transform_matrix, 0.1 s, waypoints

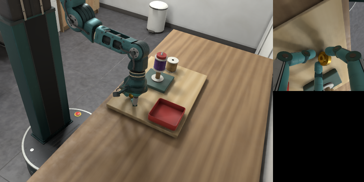R 454 46 839, -25 28 -92, -61 69 38, 27, tips 0 -16 149, 22 13 152, -21 12 152. Base. Camera 845 -594 1520, -38 65 -65, 82 57 9
matrix: -0.747 -0.615 -0.253 0.454 -0.665 0.691 0.284 0.046 0.000 0.381 -0.925 0.839; gripper: 0.027; thumb: 0.000 -0.016 0.149; index: 0.022 0.013 0.152; middle: -0.021 0.012 0.152
base: 0.000 0.000 0.000

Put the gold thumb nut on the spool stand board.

matrix: -0.747 -0.615 -0.251 0.454 -0.665 0.693 0.281 0.046 0.001 0.376 -0.927 0.838; gripper: 0.013; thumb: 0.000 -0.015 0.149; index: 0.011 0.007 0.148; middle: -0.010 0.006 0.147
